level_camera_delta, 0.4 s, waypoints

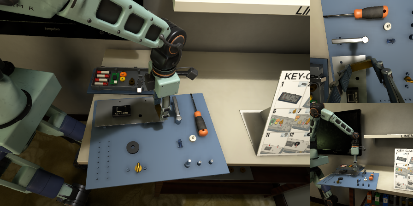R 35 522 360, 0 100 0, 32 0 -95, 58. Base. Camera 613, 2 81 59, 100 -3 0

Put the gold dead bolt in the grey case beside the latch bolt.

R461501639501531500493
